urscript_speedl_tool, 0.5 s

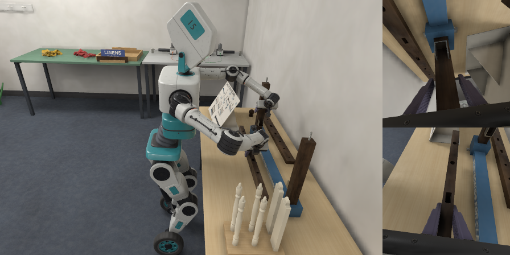R 362 847 1198, 0 82 57, 100 1 -1, 26. L 516 753 1603, 0 67 74, -100 0 1, 65. Base. Camera 958, 1 49 87, 100 -3 0

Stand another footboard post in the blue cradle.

speedl(in_tool([0.052, 0.015, -0.025, 0.01, 0.00, -0.01]), a=5) # right
rq_move(255) # right
speedl(in_tool([0.003, 0.006, -0.134, -0.01, 0.03, -0.04]), a=5) # left
rq_move(126) # left
set_base([0.000, 0.000, 0.000])
